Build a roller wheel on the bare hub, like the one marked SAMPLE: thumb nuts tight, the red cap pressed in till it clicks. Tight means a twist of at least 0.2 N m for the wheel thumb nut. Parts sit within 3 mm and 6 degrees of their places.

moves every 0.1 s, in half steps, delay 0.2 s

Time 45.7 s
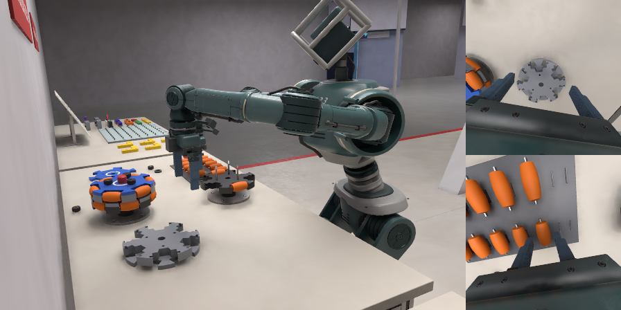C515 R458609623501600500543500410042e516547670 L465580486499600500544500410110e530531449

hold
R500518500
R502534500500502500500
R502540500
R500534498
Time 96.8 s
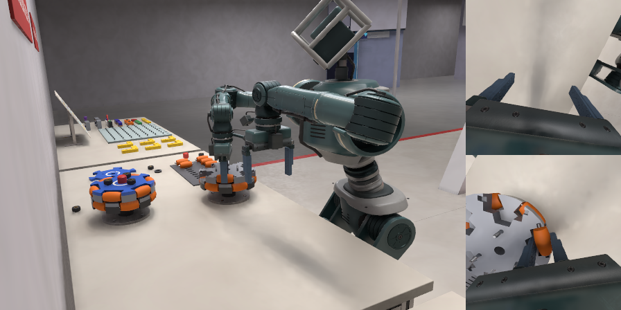C515 R487598546500600500492500400032e490541621 L519580488500600500590500543110e562532427

R500490500
R500474500
R498456510500500500505
R494440527
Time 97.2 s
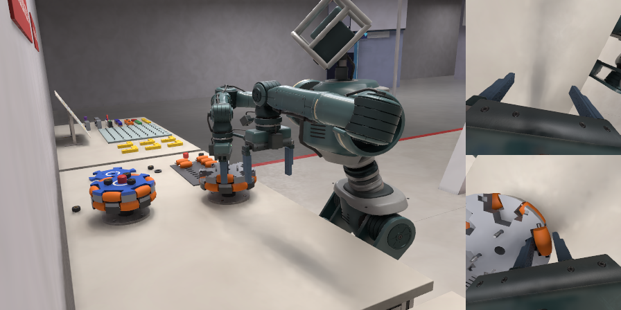C515 R487598546500600500492500400037e490540621 L519580488500600500590500543110e562532427

R490444554500496500500
R487460585500490500500
R484482606500484500500e530494601
R481496612500484500500
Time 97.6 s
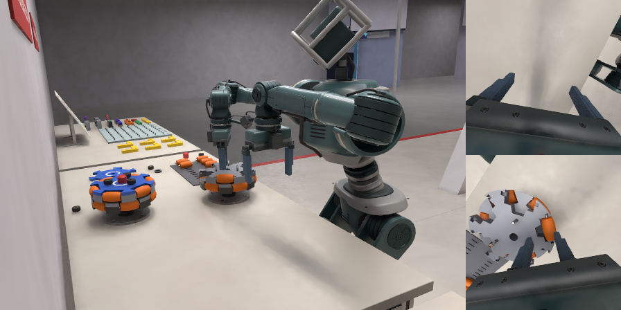C515 R486587552499600500493500400042e492536626 L519580488500600500590500543110e562532427

R483506612500484500500
R483512610500482498500
R481514610502482500500
R481518610502482500500
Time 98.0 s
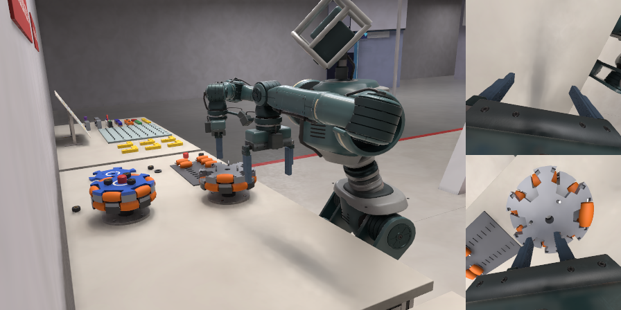C515 R483585575499600500505500400042e499537648 L519580488500600500590500543110e562532427

R483522610500482500500
R483524610500482500500e567512568
R483526610502482500500
R482526608502482500500
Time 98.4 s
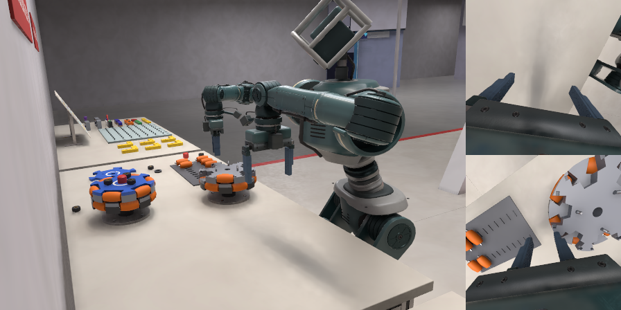C515 R479589598500600499518499402042e512542666 L519580488500600500590500543110e562532427

R482530608500482500500
R482532608500482500500
R482534608500482502500
R482536606500484502500
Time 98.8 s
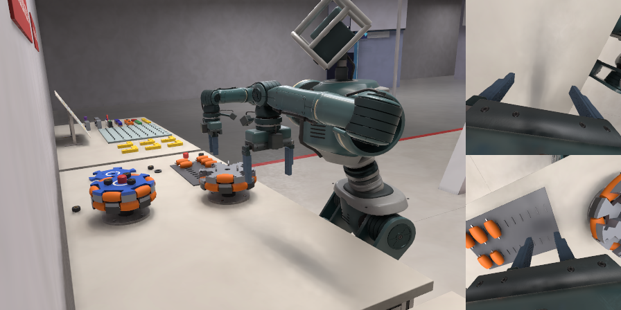C515 R475595622500600499531499405042e526545677 L519580488500600500590500543110e562532427

R483538602502488500500
R485540596502492500500
R488538577
R492530550
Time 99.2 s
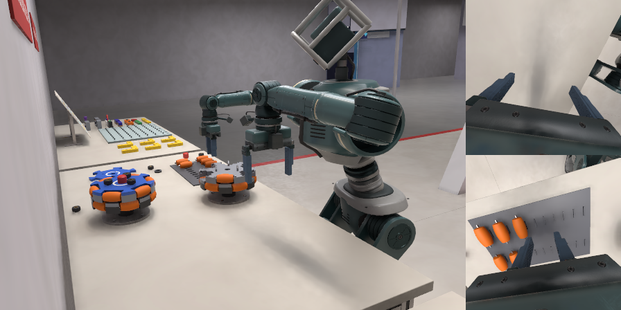C515 R472602644500600499542499409042e536547683 L519580488500600500590500543110e562532427

R495520523
hold
hold
hold
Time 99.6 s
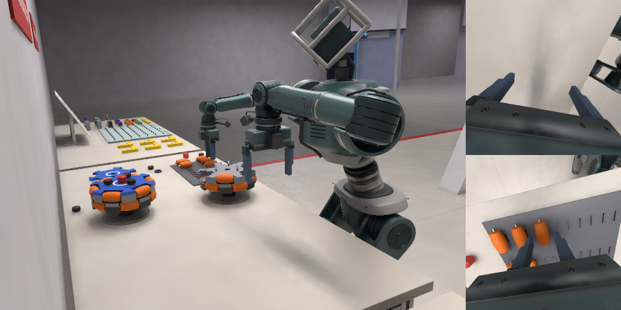C515 R470609656500600500543500410042e539548684 L519580488500600500590500543110e562532427

hold
hold
R498518500500502500500
R498536500
R498540502500502500500
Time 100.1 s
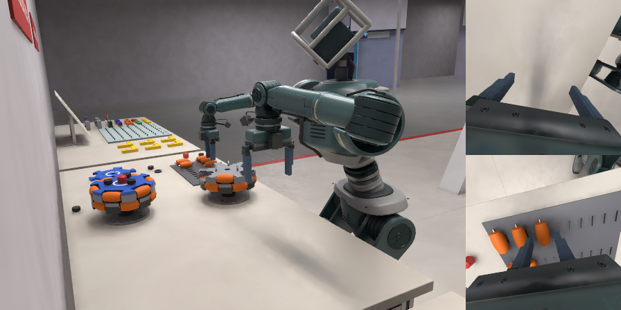C515 R470609656500600500543500410042e539548684 L519580488500600500590500543110e562532427

R500534500
R502520500
hold
R500500500
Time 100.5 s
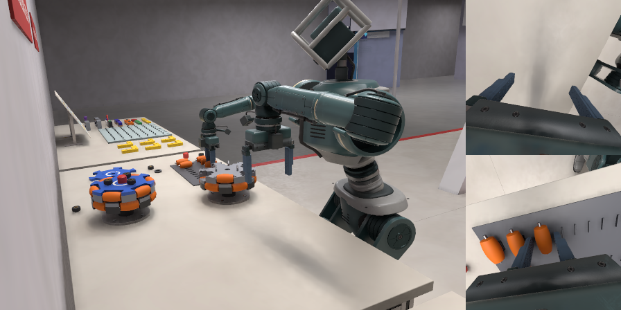C515 R469617656500600500542500409042e538549684 L519580488500600500590500543110e562532427

R500500500500500500460
R500500500500500500460
R500500500500500500461
hold
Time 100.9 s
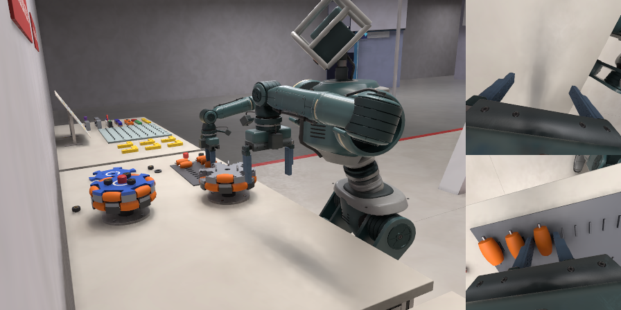C515 R470617656500600500542500409035e538550684 L519580488500600500590500543110e562532427

hold
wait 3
R500486498
R503472491
R511458468500498500500
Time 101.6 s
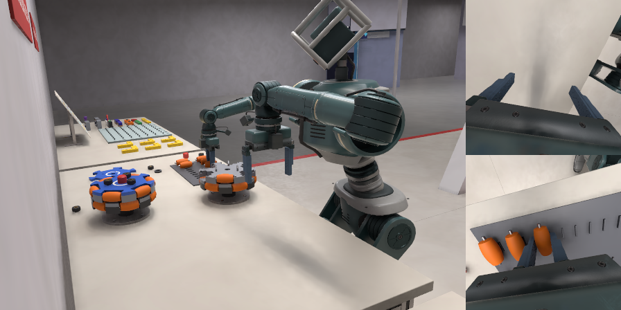C515 R470617656500600500542500409028e538550684 L519580488500600500590500543110e562532427

R521452442500494500500
R528450421500490500500e492488499
R532452410500486500500e483488495
R536456405500484500500e474490490
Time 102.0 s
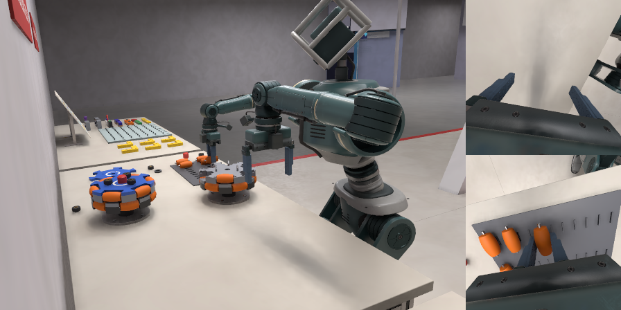C515 R472609650500600500543500410028e539549684 L519580488500600500590500543110e562532427

R538458403500484498500e467490485 Le500500502
R535460401498484498500
R536460403500482498500
R538462403500482498500
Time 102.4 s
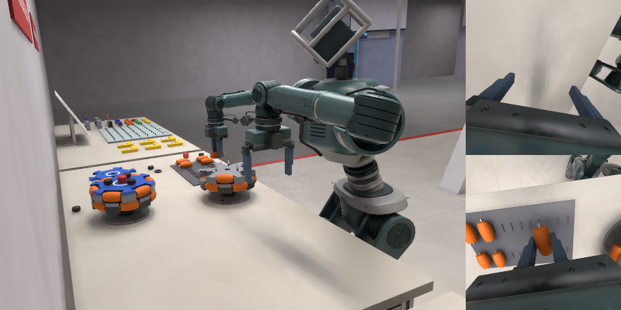C515 R479600630499600501553501415028e534546682 L519580488500600500590500543110e562531427

R537466401500482500500
R537468399498482500500
R537470399498480500500e434474443
R537472401500482500500e433470434
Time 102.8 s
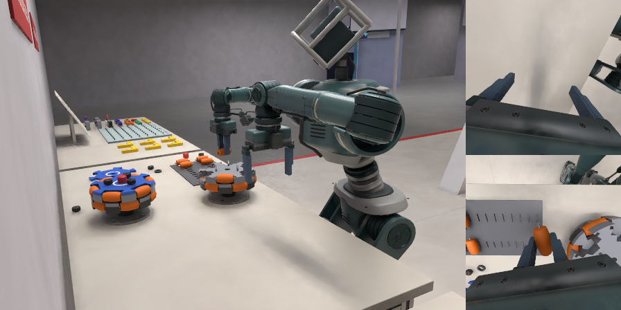C515 R487592609499600501563501423028e522544675 L519580488500600500590500543110e562531428

R537476399500482500500e434470425
R537480399500482498500
R537484399500484498500
R539490397498484500500
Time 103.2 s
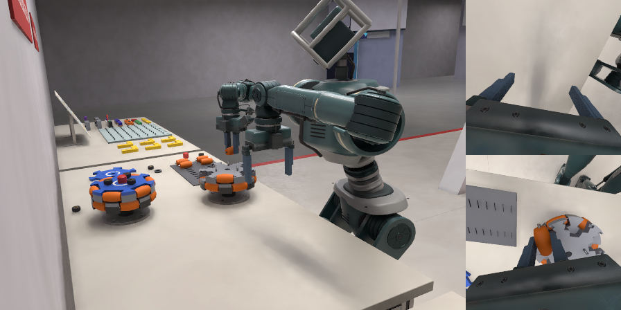C515 R495586588499600501573501432028e508538661 L519580488500600500590500543110e562531428

R539500397498486500500
R534522408500490500500
R527538425
R518540457
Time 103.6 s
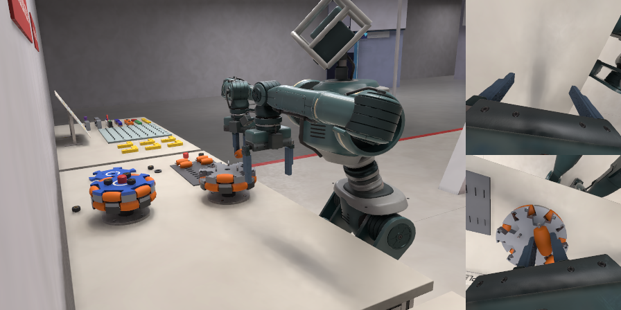C515 R503584566499600501581501441028e496534640 L519580488500600500590500543110e562531428

R507530483
R502516498
hold
R498500500
